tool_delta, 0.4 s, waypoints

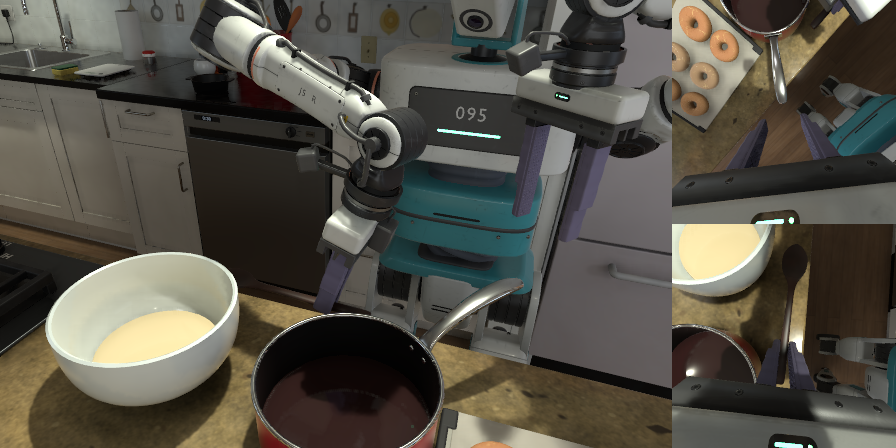R -8 424 540, -28 95 12, 40 0 92, 15. L 261 283 523, -1 100 0, -50 0 87, 60. Camera 496, 0 49 87, 100 -1 0

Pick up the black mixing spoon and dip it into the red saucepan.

R560494421509499460485 L500500500
